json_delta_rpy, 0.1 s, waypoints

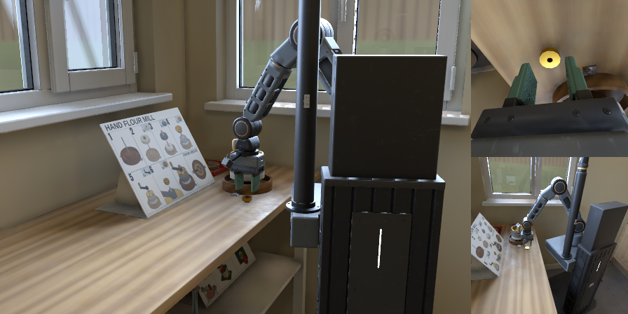R 223 337 832, 0 0 -100, 35 94 0, 42. Base. Camera -1286 192 1274, 97 12 -22, 12 -99 0

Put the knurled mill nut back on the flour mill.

{"arm": {"position": {"x": 0.2, "y": 0.8, "z": -26.9}}, "base": {"forward": -0.1, "left": 0.0, "turn_left": 0.1}}
